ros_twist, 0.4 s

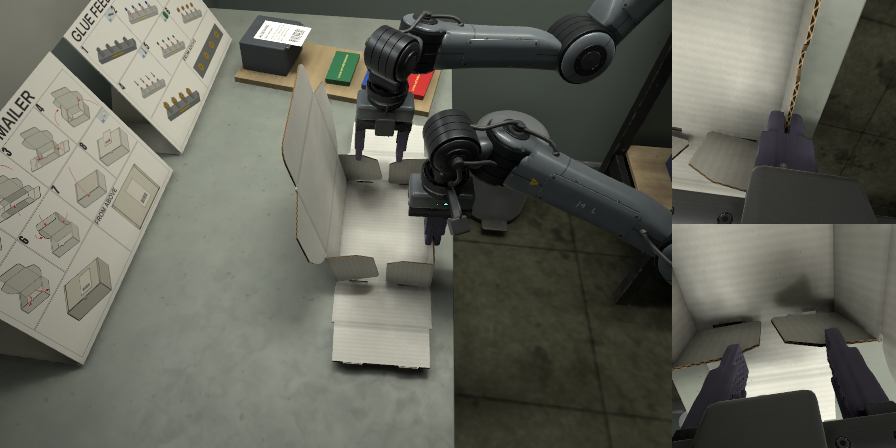R 587 -104 88, 4 0 -100, 100 -6 4, 63. L 511 77 68, -1 0 -100, -99 10 1, 3. Base. Camera 689 629 791, -2 -63 -78, -100 3 0

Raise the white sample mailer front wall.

right_twist: {linear: {x: -0.004, y: -0.002, z: -0.001}, angular: {x: 0.00, y: 0.00, z: 0.00}}
right_gripper: {position: 0.064}
left_twist: {linear: {x: -0.002, y: -0.004, z: 0.005}, angular: {x: 0.00, y: 0.00, z: -0.04}}
left_gripper: {position: 0.000}
cmd_vel: {linear: {x: 0.000, y: 0.000}, angular: {z: 0.000}}
